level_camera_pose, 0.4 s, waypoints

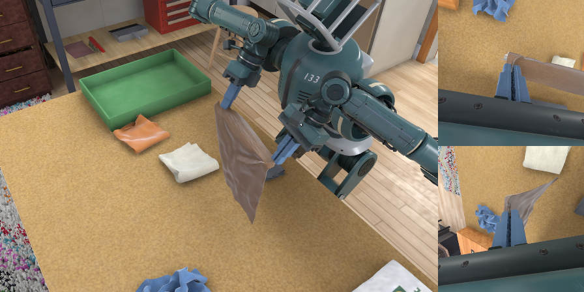R 24 674 877, -43 87 -25, 50 46 73, 3. L 144 678 677, -49 86 -14, -49 -15 86, 3. Base. Camera 999, 0 69 73, 100 -1 0
R506669469457587475550546573003 L536670419451586486451485586003 B500500500

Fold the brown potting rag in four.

R516669475458587475550545574004 L546670424451586486450486585004
